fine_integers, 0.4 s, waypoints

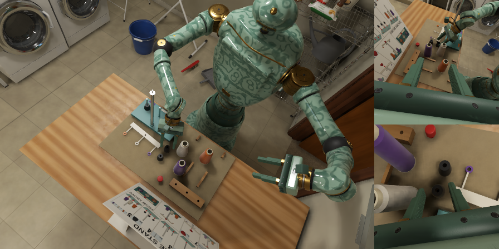R 616 29 54, 43 36 -83, 65 -76 1, 46. L 532 355 338, 28 -77 -57, -94 -34 0, 50. Base. Camera 919 269 994, -42 -24 -88, -71 69 15
61623,2916,5409,-26573,-9828,-8178,4595,53244,35501,33838,19634,-13738,10219,5003,0,0,0

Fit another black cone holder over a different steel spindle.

62184,3289,3059,-26613,-9670,-8106,4595,53225,35536,33820,19699,-13702,10224,5003,1,-21,-3
